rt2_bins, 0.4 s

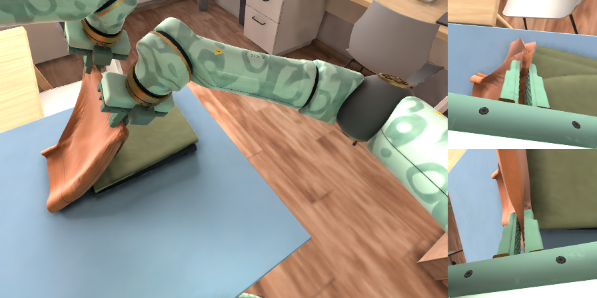R 478 213 154, 9 68 -73, 44 -68 -58, 7. L 647 321 160, 18 59 -78, 48 -75 -45, 9. Base. Head 0 55. Camera 186 0 474, 57 0 -82, 0 -100 0

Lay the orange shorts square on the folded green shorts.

0 140 110 122 135 133 128 241 140 109 122 135 132 128 243 128 128 128 128 128
